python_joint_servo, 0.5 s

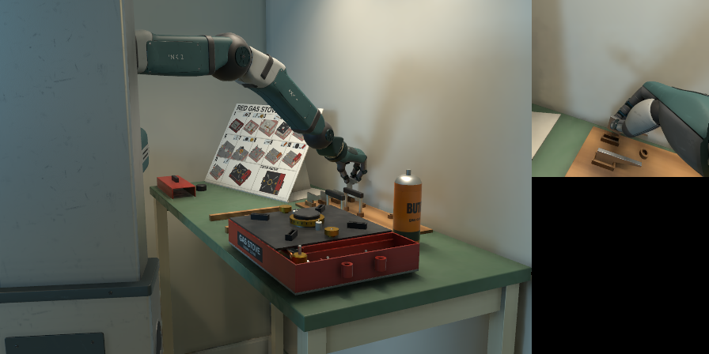R joints 49 81 47 -4 36, 627 -603 75, 52 -6 -85, 21 -96 20, 0, tips 14 39 124, 16 54 125, 4 53 125. Torso joints 728. Base. Camera -884 -232 383, 98 -9 -19, -9 -100 -1
arm.servo_j([0.854, 1.406, 0.827, -0.068, 0.631])
arm.gripper.move(0.000)
arm.move_thumb(0.014, 0.039, 0.124)
arm.move_index(0.016, 0.054, 0.125)
arm.move_middle(0.004, 0.053, 0.125)
torso.move(0.728)
base.move(0.000, 0.000, 0.000)

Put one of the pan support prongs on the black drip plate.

arm.servo_j([0.853, 1.365, 0.880, -0.079, 0.630])
arm.gripper.move(0.001)
arm.move_thumb(0.018, 0.062, 0.114)
arm.move_index(0.019, 0.037, 0.117)
arm.move_middle(0.005, 0.047, 0.121)
